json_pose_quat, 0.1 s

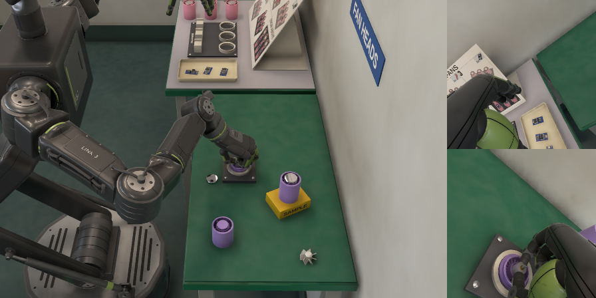R 515 -122 23, 1 -1 -100, 100 -6 1, 4, tips 19 32 107, 18 57 109, 6 45 63, -10 43 55, -22 42 51. L 382 269 272, 0 0 -100, -100 0 0, 96, tips 15 12 123, 21 -106 124, 4 -106 125, -13 -107 122, -28 -104 102. Camera 445 -1043 952, 2 73 -69, 100 -3 0
{"right": {"position": [0.515, -0.122, 0.023], "rotation": [0.006, 0.727, 0.687, 0.000], "gripper": 0.004, "thumb": [0.019, 0.032, 0.107], "index": [0.018, 0.057, 0.109], "middle": [0.006, 0.045, 0.063], "ring": [-0.010, 0.043, 0.055], "little": [-0.022, 0.042, 0.051]}, "left": {"position": [0.382, 0.269, 0.272], "rotation": [0.002, 0.707, -0.707, 0.000], "gripper": 0.096, "thumb": [0.015, 0.012, 0.123], "index": [0.021, -0.106, 0.124], "middle": [0.004, -0.106, 0.125], "ring": [-0.013, -0.107, 0.122], "little": [-0.028, -0.104, 0.102]}}

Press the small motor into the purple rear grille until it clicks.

{"right": {"position": [0.515, -0.122, 0.027], "rotation": [0.005, 0.727, 0.687, -0.002], "gripper": 0.000, "thumb": [0.020, 0.051, 0.095], "index": [0.023, 0.034, 0.093], "ring": [-0.010, 0.043, 0.056]}, "left": {"position": [0.383, 0.269, 0.272]}}
